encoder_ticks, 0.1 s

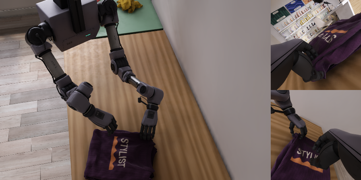R joints 41 -4 100 23 -103 -26, 617 -161 204, 10 8 -99, 76 64 12, 24, tips 15 27 124, 22 66 125, 5 66 125, -13 66 122, -32 67 109. L joints 37 -13 70 33 -66 -50, 680 17 56, 24 -30 -92, -58 72 -39, 44, tips 15 -17 124, 23 -76 126, 5 -76 126, -13 -76 121, -34 -75 109. Torso joints 398. Base. Camera 1326 -516 1370, -53 39 -75, 60 80 0
2517,1997,3183,2306,874,1757,24,15,27,124,22,66,125,5,66,125,-13,66,122,-32,67,109,2469,1901,2848,2422,1297,1484,44,15,-17,124,23,-76,126,5,-76,126,-13,-76,121,-34,-75,109,398,0,0,2048

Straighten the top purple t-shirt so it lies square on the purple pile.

2518,1998,3182,2307,874,1757,24,15,27,124,22,67,125,5,67,125,-12,66,122,-32,67,109,2470,1898,2844,2426,1307,1477,36,15,-20,124,22,-71,126,5,-71,126,-13,-71,121,-33,-70,109,398,0,0,2048
